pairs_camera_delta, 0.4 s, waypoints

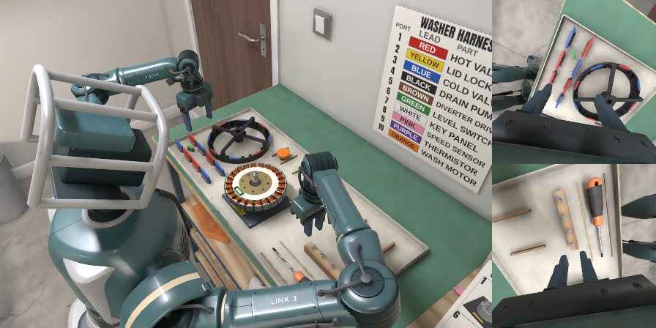R 167 159 942, 6 73 68, -85 40 -35, 23. L -155 -142 1252, 7 74 66, 68 -53 52, 80. Base. Camera 878, -7 -74 -67

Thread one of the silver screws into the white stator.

R: position x=+6 y=+48 z=+45 rotation rx=-0.3 ry=-0.3 rz=-0.5 grip=-1 | L: position x=+0 y=+0 z=+0 | base forward=+0 left=+0 turn_left=+0.0
